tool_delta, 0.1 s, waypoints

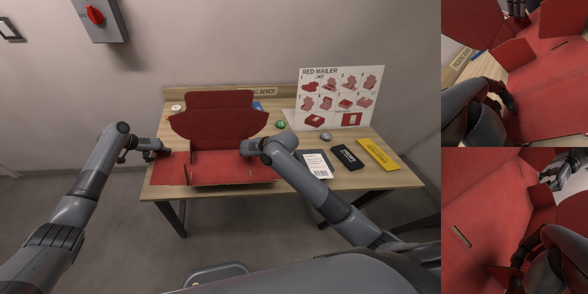R 124 579 461, 12 81 57, -99 8 8, 0, tips 18 32 106, 24 47 106, 6 45 63, -14 43 57. L -275 616 457, 9 99 6, -90 11 -43, 27, tips 15 -15 108, 26 -74 109, 6 -44 75, -13 -40 66. Base. Head -10 50. Camera 619, 0 76 65, 100 0 0

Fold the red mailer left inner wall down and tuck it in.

R506500511501502499500t503519491i499482484m500500500r500500500 L501496499511505499485t505493499i500500500m500500500 B500500499 E500500
